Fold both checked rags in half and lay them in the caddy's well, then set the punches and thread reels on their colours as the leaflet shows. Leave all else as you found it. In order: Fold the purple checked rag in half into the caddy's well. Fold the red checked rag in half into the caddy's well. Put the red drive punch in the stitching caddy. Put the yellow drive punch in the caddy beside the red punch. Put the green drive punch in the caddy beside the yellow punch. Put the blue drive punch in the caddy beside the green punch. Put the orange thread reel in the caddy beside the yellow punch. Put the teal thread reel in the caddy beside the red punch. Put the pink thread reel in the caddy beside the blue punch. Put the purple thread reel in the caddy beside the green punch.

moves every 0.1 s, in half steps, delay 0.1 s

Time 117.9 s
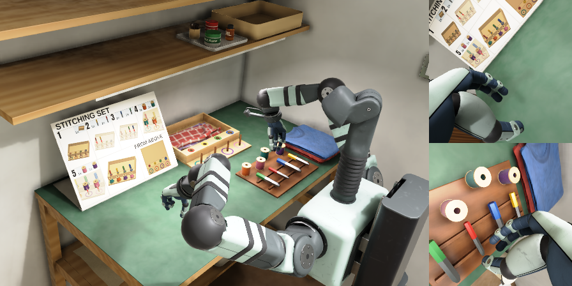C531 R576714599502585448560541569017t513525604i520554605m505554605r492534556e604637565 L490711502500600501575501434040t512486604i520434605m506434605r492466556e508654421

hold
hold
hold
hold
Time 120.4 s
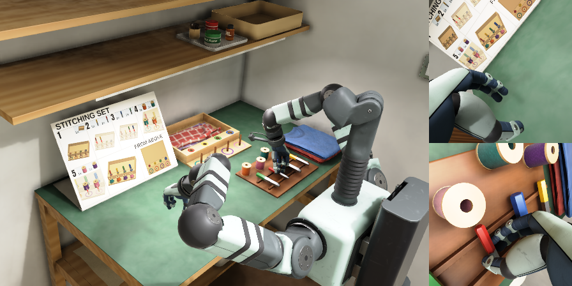C531 R581738599502585448560541568016t513525604i520553605m505554605r492534556e610646574 L491712503500600500574500433040t512486604i520434605m506434605r492466556e507654421

R501502497500498500500
Rt500502500i501501501m500498500
Rt500505500i501498501m500495500
Ri501498501
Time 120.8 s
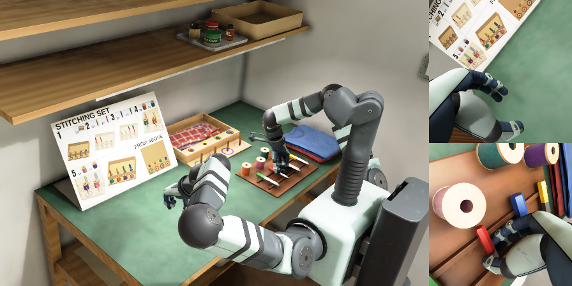C531 R581738599502585448560541569015t513525604i519551605m505554605r492534556e610646574 L491712503500600500574500433040t512486604i520434605m506434605r492466556e507654421

Rt500503500i500497501m500495500
Rt500499500i500501500m500495500
Rm500495500
Rt500506498i500498499m500499499
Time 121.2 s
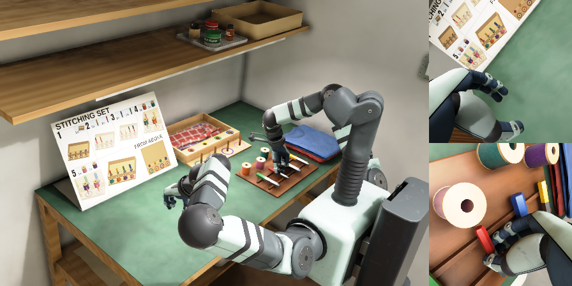C531 R581739599502585448560541569009t513527605i520548605m505549606r492534556e610646574 L491712503500600500574500433040t512486604i520434605m506434605r492466556e507654421

Rt501513496i499495499m500499498r500500498
Rt502517494i499493498m500496497
R502500499t502516495r500500497
Rt501512497
